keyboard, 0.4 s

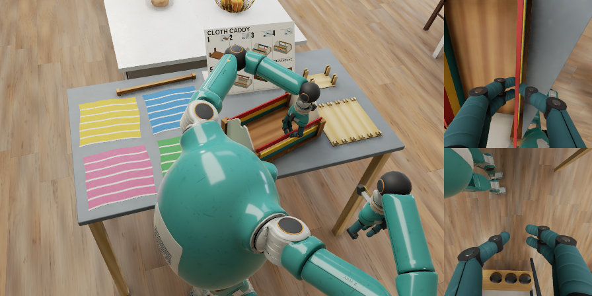R 441 967 506, 0 100 0, 92 0 40, 26, tips 0 -22 146, 12 21 146, -12 21 147. L 324 1113 1007, -8 99 9, 53 12 -84, 0, tips 0 8 145, 12 -9 146, -12 -9 147. Base. Camera 2090, 4 77 64, 100 -5 0

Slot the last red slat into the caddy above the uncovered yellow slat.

L> a1 f3 l1
